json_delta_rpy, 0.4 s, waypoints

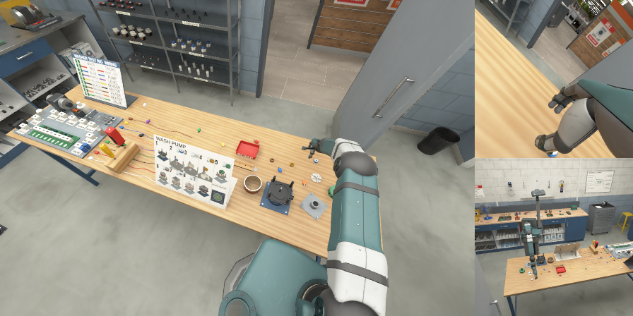R 754 214 58, 1 0 -100, 96 28 0, 52, tips 15 13 124, 24 80 125, 7 80 125. Base. Head 35 56. Camera -2 214 915, 46 32 -83, 57 -82 0

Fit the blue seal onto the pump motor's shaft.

{"arm": {"position": {"x": 5.4, "y": -53.1, "z": -14.4}, "rotation": {"roll": 0.2, "pitch": 0.1, "yaw": -4.2}, "thumb": {"thumb_x": 0.0, "thumb_y": 0.1, "thumb_z": 0.0}, "index": {"index_x": 0.0, "index_y": -0.2, "index_z": 0.0}, "middle": {"middle_x": 0.0, "middle_y": -0.2, "middle_z": 0.0}}, "base": {"forward": -0.1, "left": 0.0, "turn_left": 0.0}, "head": {"pan": -0.1, "tilt": -0.1}}
